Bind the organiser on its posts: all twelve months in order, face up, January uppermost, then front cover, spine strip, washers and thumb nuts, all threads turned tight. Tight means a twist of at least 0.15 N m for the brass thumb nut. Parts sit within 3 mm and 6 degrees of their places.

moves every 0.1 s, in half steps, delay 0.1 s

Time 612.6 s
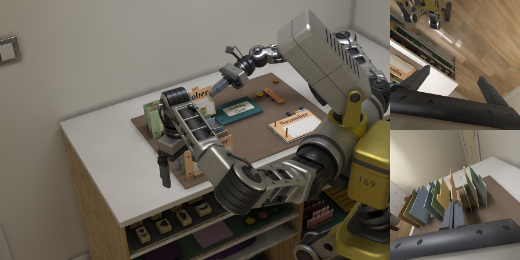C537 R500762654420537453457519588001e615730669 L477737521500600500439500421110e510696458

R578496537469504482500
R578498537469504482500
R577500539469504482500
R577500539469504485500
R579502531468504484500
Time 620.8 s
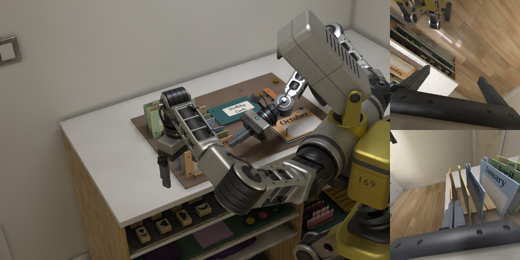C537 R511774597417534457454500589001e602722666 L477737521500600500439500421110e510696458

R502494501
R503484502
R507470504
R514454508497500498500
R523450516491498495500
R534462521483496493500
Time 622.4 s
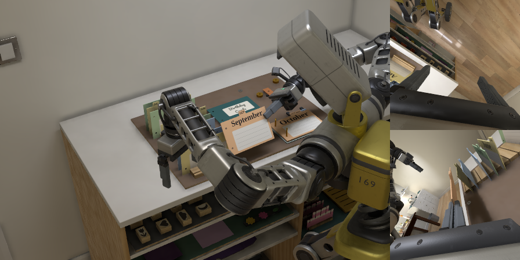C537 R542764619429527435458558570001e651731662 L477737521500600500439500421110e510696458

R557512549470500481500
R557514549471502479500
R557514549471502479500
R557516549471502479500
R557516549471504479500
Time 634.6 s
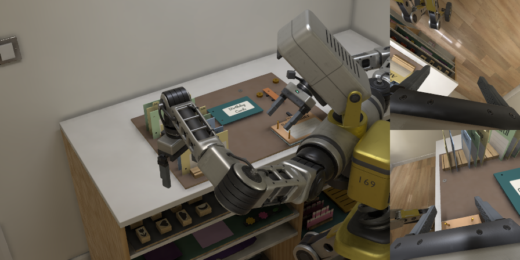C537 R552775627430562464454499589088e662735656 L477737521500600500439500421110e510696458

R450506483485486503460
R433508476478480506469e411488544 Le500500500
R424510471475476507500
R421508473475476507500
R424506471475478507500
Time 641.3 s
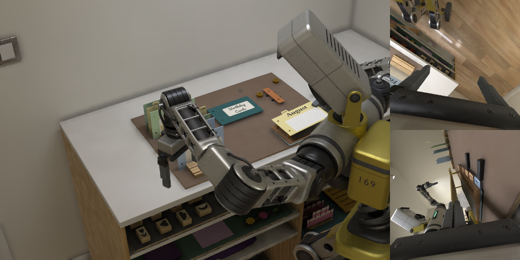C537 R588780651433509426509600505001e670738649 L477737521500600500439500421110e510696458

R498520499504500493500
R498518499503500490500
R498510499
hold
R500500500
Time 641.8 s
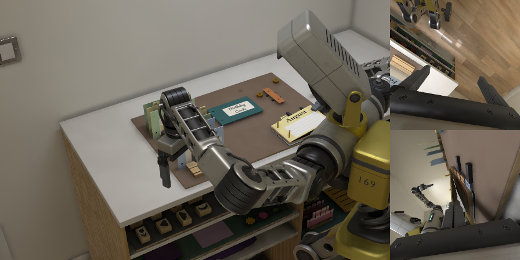C537 R588784651434515427514599507001e669737650 L477737521500600500439500421110e510696458

hold
R500500500500500500516
hold
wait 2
R502500501502500501500
R502504501505500498500
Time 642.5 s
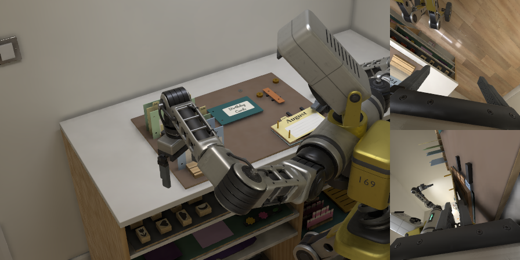C537 R588784651434515427514599507017e669737650 L477737521500600500439500421110e510696458

R504506505509500496500
R513506514514498496500
R523504524515498497500
R528492532
R527476534504500500500
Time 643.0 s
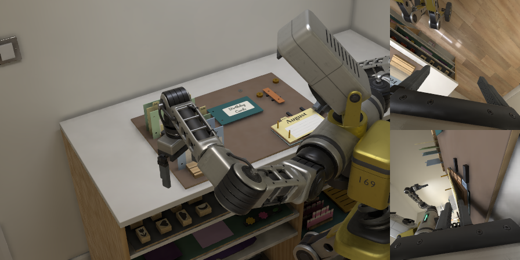C537 R591785654435523428516597517017e671737649 L477737521500600500439500421110e510696458

R510464527506500501500
R486460517510498506500
R452470512515496513500
R426484509522494517500
R413490508528494520500
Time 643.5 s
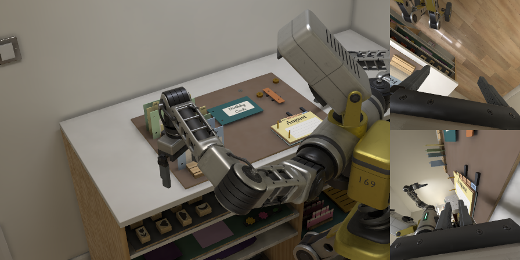C537 R590777661434527429511596526017e670737649 L477737521500600500439500421110e510696458

R407492505529494521500
R407494507531496522500
R407494507530496524500
R407494505529496521500
R407494505529496521500
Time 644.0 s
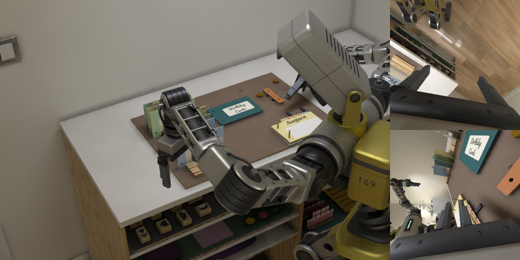C537 R564775663432532434490585552017e657735659 L477737521500600500439500421110e510696458

R407494502531496522500
R407496502530498519500
R407494502530498519500
R407494502531496522500
R407494502531496522500e435496514
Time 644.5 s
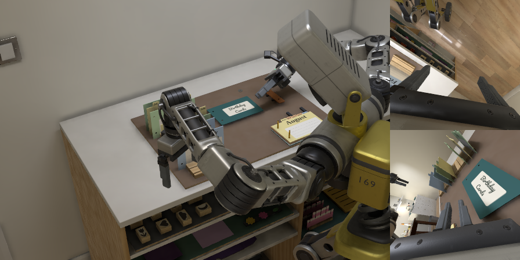C537 R538773664428537441473563573017e641734666 L477737521500600500439500421110e510696458

R408494501529498521500e432494510
R408494501529498521500
R408494501529498521500
R409494499531498522500
R409496499531498522500
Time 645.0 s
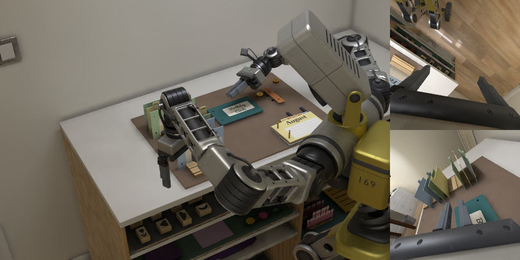C537 R512771664422538449460533586017e622734669 L477737521500600500439500421110e510696458

R411496498529496521500
R417498497526496519500
R426504493517500514500
R439510486511500509500
R452512484
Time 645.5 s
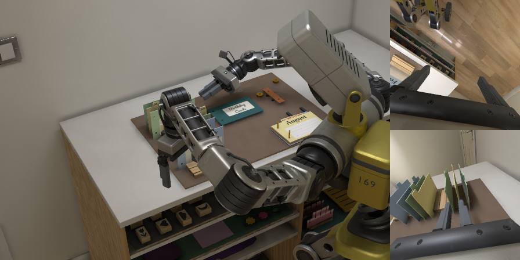C537 R489771663417535456454503589017e602738667 L477737521500600500439500421110e510696458

R461512483
R474512485
R483508490
hold
R498500499
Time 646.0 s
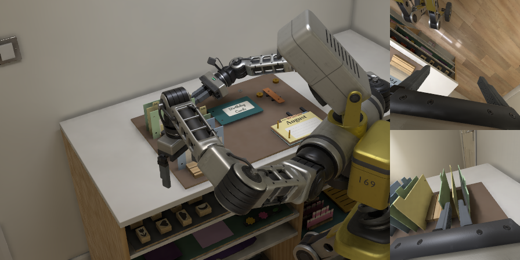C537 R479774659417535457454500589017e593741664 L477737521500600500439500421110e510696458

hold
R500500500
R500500500500500500483
hold
hold
hold
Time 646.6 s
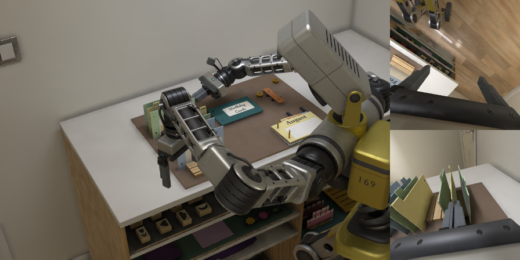C537 R479774659417534457454500589001e593741664 L477737521500600500439500421110e510696458

R500498500
R502488501
R505474503e504478505
R512452507497502501500
R518432513493502501500
R527420522485504498500
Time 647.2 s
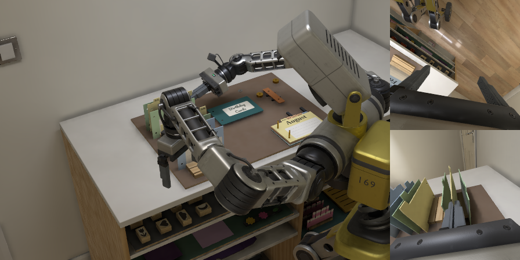C537 R480768660416534457454501589001e595737665 L477737521500600500439500421110e510696458

R536414530477506496500
R544412536470508497500
R549414539466508495500
R558432531466508490500e549466507
R571452522468506487500
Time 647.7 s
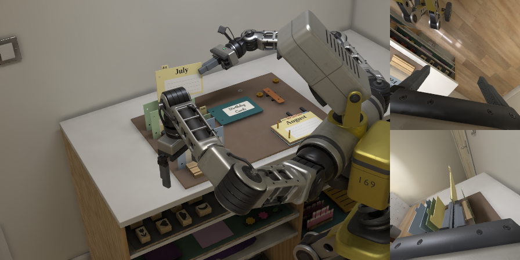C537 R491745668415526455460523589001e605728668 L477737521500600500439500421110e510696458

R586478510470502481500
R598498502472500477500
R602506498473498475500
R604508495474496474500
R603514492473496475500
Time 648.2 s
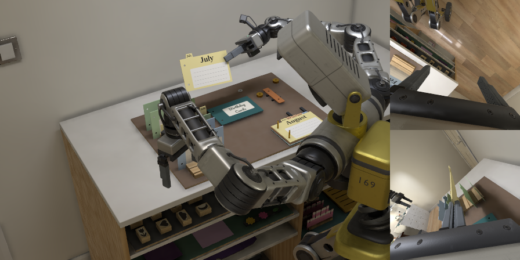C537 R515739671418528450470554579001e625724668 L477737521500600500439500421110e510696458

R603520489472496477500
R598532485470496481500
R595544478469494482500e565522482
R593550474467492486500e563522478
R591550473466492487500
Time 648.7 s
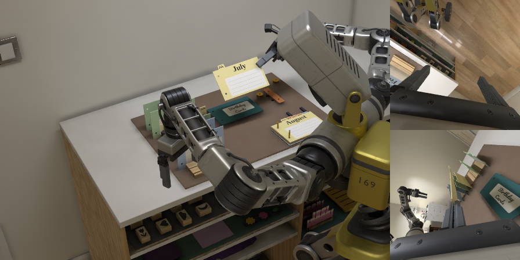C537 R543746667426529439481579559001e646728664 L477737521500600500439500421110e510696458

R591552473467494486500
R590552475467494486500
R590552475467494486500
R590552475467496486500
R587552471469500482500
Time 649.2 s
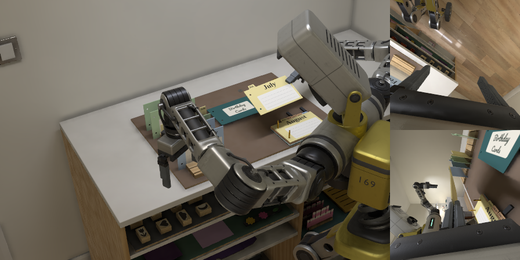C537 R568760659433515428490595530001e661735657 L477737521500600500439500421110e510696458

R581552470471502481500
R565552475478502483500
R547548483483504486500
R527536490492502491500
R509522496498500496500
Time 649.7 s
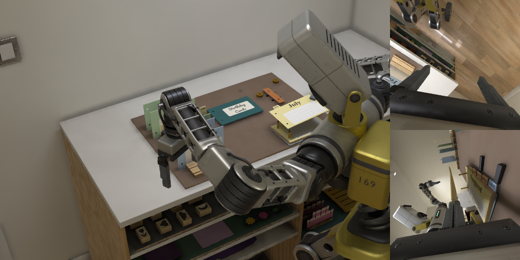C537 R587774652433507426505600505001e671737649 L477737521500600500439500421110e510696458

R500512500
hold
R500500500
hold
hold
R498504499
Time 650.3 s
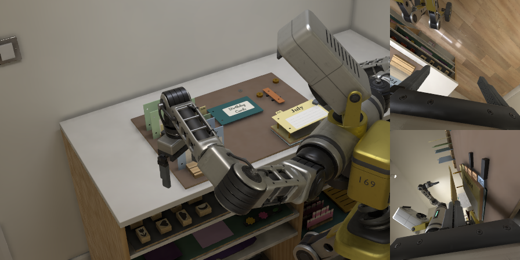C537 R589778652433508426507600504001e671737649 L477737521500600500439500421110e510696458

R498508499
R500510500
R500512500
R500514500501500498500
R498516499503500495500
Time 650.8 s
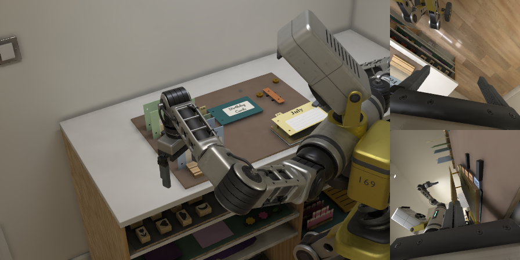C537 R589780652433508426507600504001e670737650 L477737521500600500439500421110e510696458

R498514499505500491500
R498512499505500491500
R500508500503500495500
R500502500
hold
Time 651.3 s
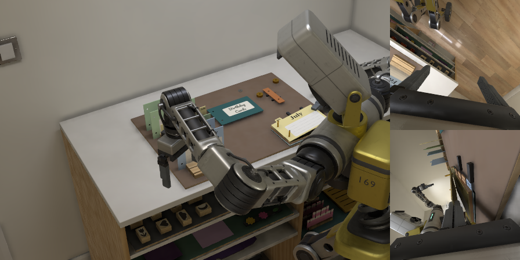C537 R588783652434514427513599508001e669737650 L477737521500600500439500421110e510696458

hold
R500500500500500500516
hold
hold
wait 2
R502502501505500498500
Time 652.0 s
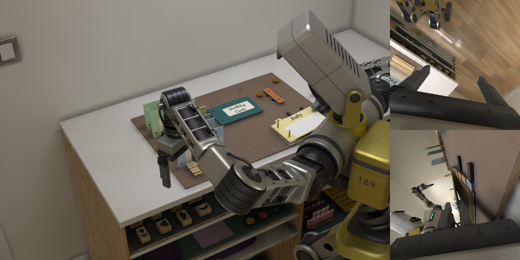C537 R588783652434514427513599508017e669737650 L477737521500600500439500421110e510696458

R504506505509500496500
R513508514514498496500
R521504523514498496500
R526490531511500497500
R526474531
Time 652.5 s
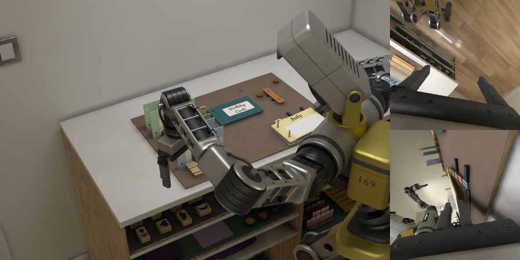C537 R592784655435524428516597517017e671737649 L477737521500600500439500421110e510696458

R509464521505498503500
R485462510509498508500
R454472499517496514500
R433484492524494518500
R420490487529494521500
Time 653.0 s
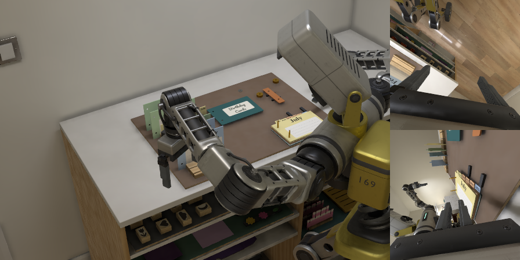C537 R588776659434527430508595529017e672737648 L477737521500600500439500421110e510696458

R418494486531494522500
R418494486529494521500
R418494486528496523500
R418494486528496523500
R418494483529496521500
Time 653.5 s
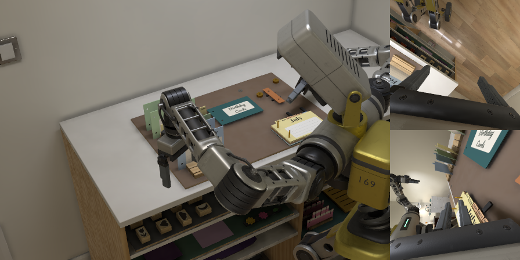C537 R565774655432533434487583554017e663736655 L477737521500600500439500421110e510696458

R419496481529496521500
R419496481529496521500
R419496481529496521500
R419494481531498522500
R419494481531498522500e445490520 Le500500500
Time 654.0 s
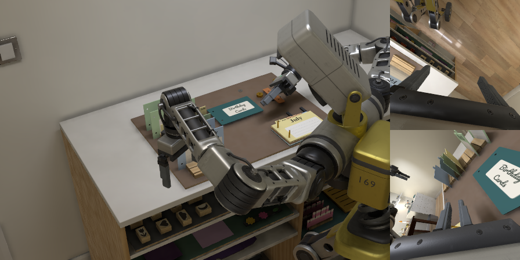C537 R542773650428536441470560574017e650735663 L477737521500600500439500421110e510696458

R420496480529496521500
R420494480529498521500
R422496479529498521500
R423496477529498521500
R423496477529498521500
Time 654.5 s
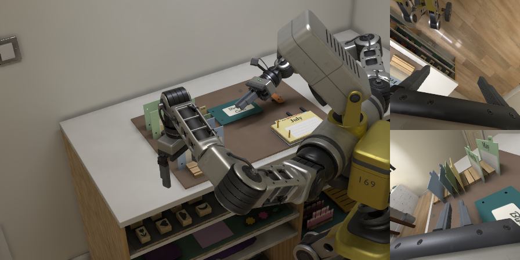C537 R520771644422537449458529586017e634733668 L477737521500600500439500421110e510696458

R423496477529498521500
R428498477526498519500
R437504478517500514500
R446508478511500509500
R455514479
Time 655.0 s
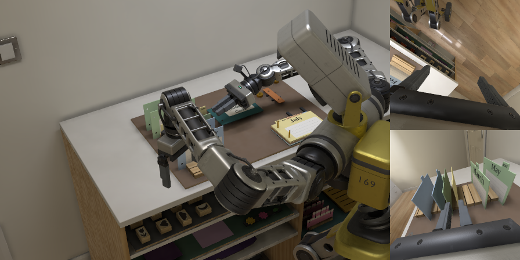C537 R500771638417534456454502589017e617735669 L477737521500600500439500421110e510696458

R461514480
R473512487
R484508491
R493504496
hold
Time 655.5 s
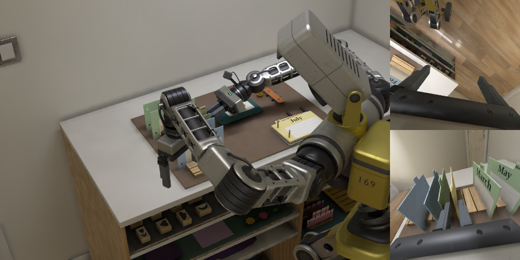C537 R492774634417534456454500589017e607737668 L477737521500600500439500421110e510696458

hold
R500500500502500501483
hold
R500498500500500500500
hold
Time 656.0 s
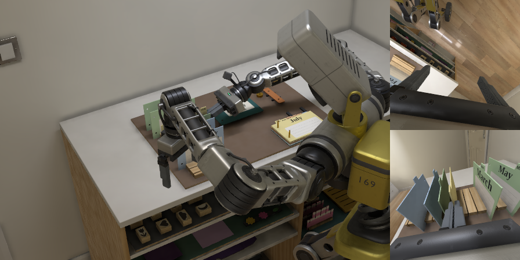C537 R492774634417534457454499589001e607737668 L477737521500600500439500421110e510696458

R502498501
R503490502
R505478503
R510460506498502499500e512464502 Le500500500
R517446514495502497500e526456503
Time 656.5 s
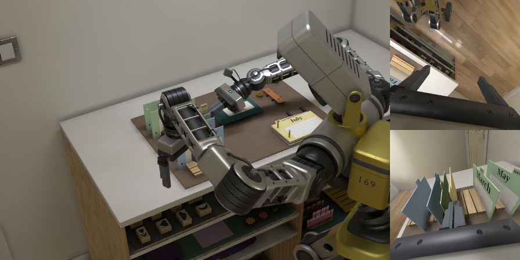C537 R493771635417535457454500589001e608736668 L477737521500600500439500421110e510696458

R533450528487504495500e539470504
R547466543480508491500e555482504
R557478553473510487500
R562484556469510485500
R563488554469510485500
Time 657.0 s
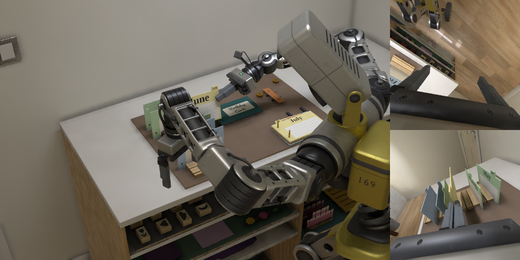C537 R505760645417534456461520590001e620728669 L477737521500600500439500421110e510696458

R564490550469510485500
R566492542469506485500
R568496534468504484500
R568500530469502482500
R571502524469502482500
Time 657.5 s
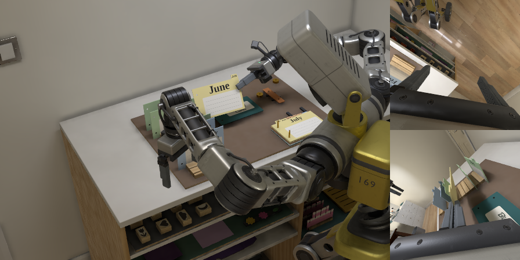C537 R523758657418532452472551581001e636729667 L477737521500600500439500421110e510696458

R575508513469500482500
R579514503468498484500
R581520495468496484500
R585522488468494484500
R586522487467494486500
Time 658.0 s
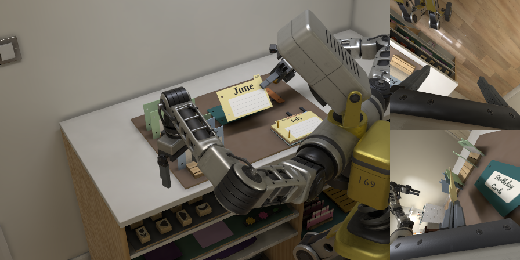C537 R545762658424529441482577561001e650733663 L477737521500600500439500421110e510696458

R587524489467494486500
R587524489467494486500
R585524488467494486500
R583522487468494484500
R580522488468496484500
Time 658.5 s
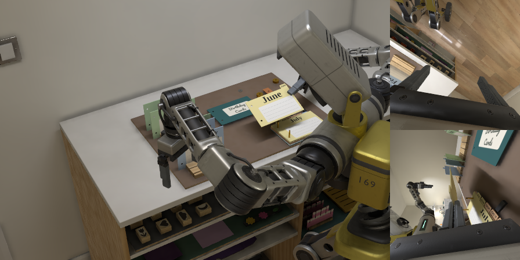C537 R569768655431518430491594533001e663736655 L477737521500600500439500421110e510696458

R575522490468498484500e531512474 Le501500498
R566522489470500483500
R552524490477500487500
R539528492483500490500
R520524497490500494500
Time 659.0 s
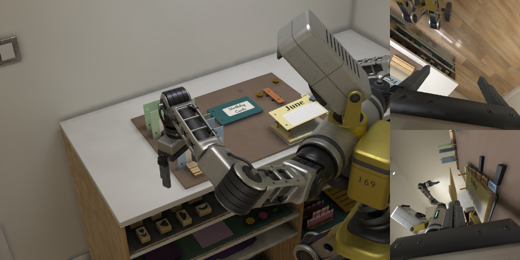C537 R587775652433508426504600507001e671738649 L477737521500600500439500421110e510696458

R505518498
hold
R500502500
hold
hold
R500504500
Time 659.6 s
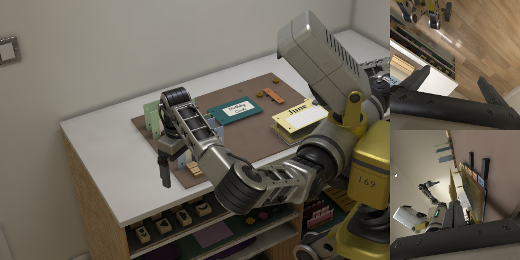C537 R589778652433507426506600504001e671738649 L477737521500600500439500421110e510696458

R501508498
R501512498
R500514500
R499514502
R498514499502502497500e496494507
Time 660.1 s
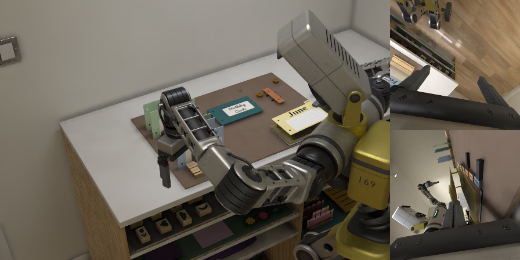C537 R589780651433507426506600504001e670738650 L477737521500600500439500421110e510696458

R498514499504502493500
R500512500505500491500
R500508500504500493500
hold
hold
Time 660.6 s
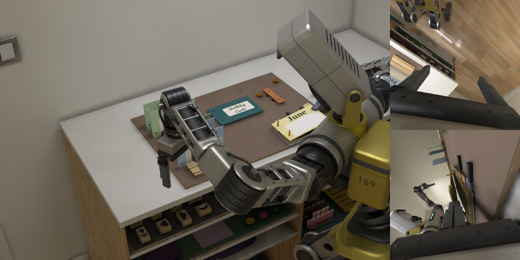C537 R588784651433513427512599507001e669737650 L477737521500600500439500421110e510696458

R500498500500500500516
hold
hold
hold
hold
R502502504503500499500
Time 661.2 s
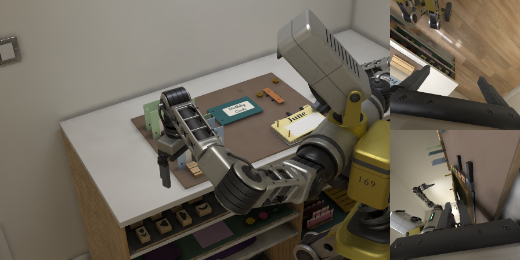C537 R588783651433513427512599507017e669737650 L477737521500600500439500421110e510696458

R507504508507498499500
R517502519510498499500
R525496528510500499500
R528482532
R522466531503500502500
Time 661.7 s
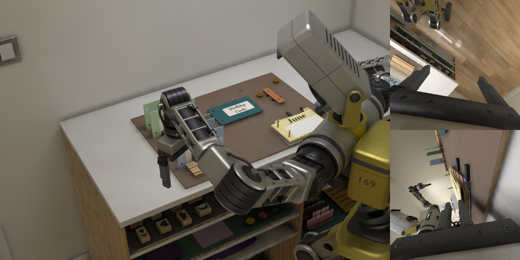C537 R593783656433519428513598514017e670737649 L477737521500600500439500421110e510696458

R496462523509498505500
R468466516516498509500
R436478512522496515500
R416490510526496519500
R406494511528496520500
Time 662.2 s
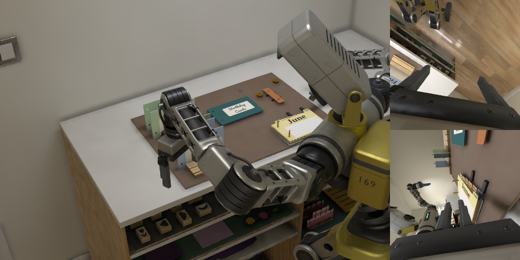C537 R585775662433523429504596527017e669736651 L477737521500600500439500421110e510696458

R406494511529496521500
R406496511532496520500
R406496511532498520500
R407496509530498519500
R406496509530498519500
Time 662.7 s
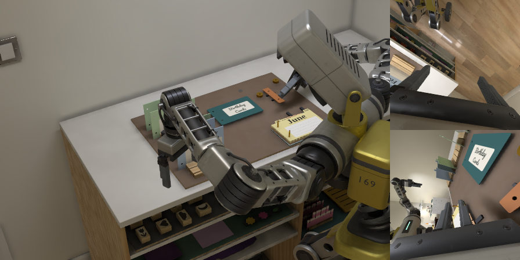C537 R559774665431530434484583554017e654735661 L477737521500600500439500421110e510696458

R406496509530496519500
R406496509530496519500e433494524
R407496507530498519500e435494518
R405496506532498520500e434496515
R405496506532498520500e431498512
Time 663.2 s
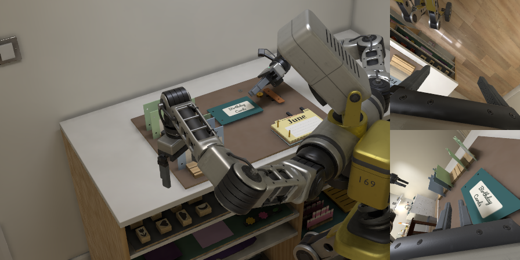C537 R533773667427535441469560574017e636734667 L477737521500600500439500421110e510696458

R407496507530498519500
R408496508529498521500
R407496507529498521500
R407496505529500521500
R407496505529500521500
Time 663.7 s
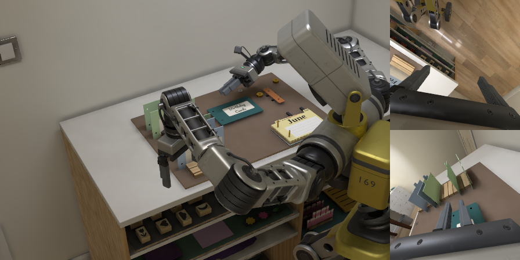C537 R506771669422536449457529586017e616735669 L477737521500600500439500421110e510696458

R410496504530498519500
R414500502527498518500
R427504495518500513500
R440510489511500509500
R452512484
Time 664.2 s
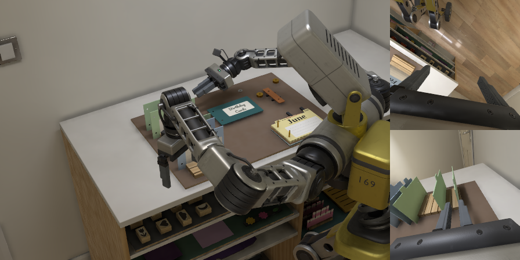C537 R484771669417535456454501589017e596740665 L477737521500600500439500421110e510696458

R462514481e463504484
R474512485
R483506493
R493504496
R498500499
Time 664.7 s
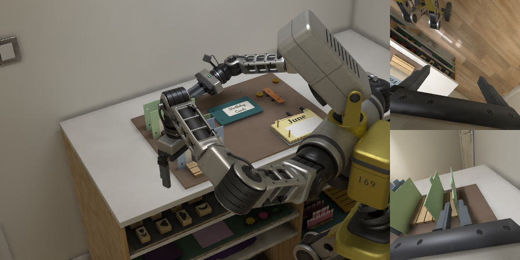C537 R475774665417534456454500589017e587742661 L477737521500600500439500421110e510696458

hold
hold
R500500500500500500483
hold
hold
hold
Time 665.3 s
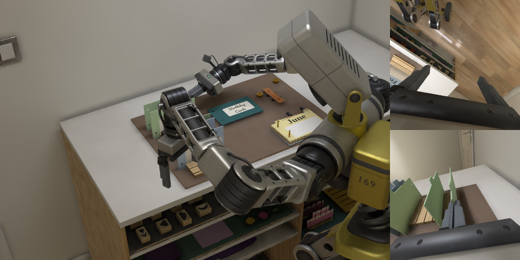C537 R475774665417534456454500589001e586742661 L477737521500600500439500421110e510696458

R502494501
R503484502
R508464507
R513444510498502499500
R525430517489504499500
